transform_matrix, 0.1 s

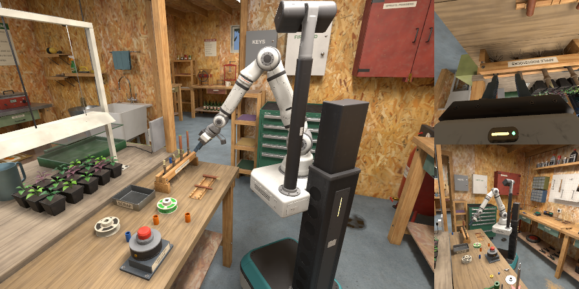R 415 395 931, 41 47 -78, -73 68 2, 36. Base. Camera -723 744 1401, 87 -36 -35, -38 -92 -1
matrix: -0.545 -0.731 0.411 0.415 -0.563 0.683 0.466 0.395 -0.621 0.023 -0.783 0.931; gripper: 0.036
base: 0.000 0.000 0.000

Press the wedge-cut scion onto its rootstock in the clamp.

matrix: -0.617 -0.728 0.299 0.396 -0.643 0.686 0.342 0.393 -0.454 0.018 -0.891 0.914
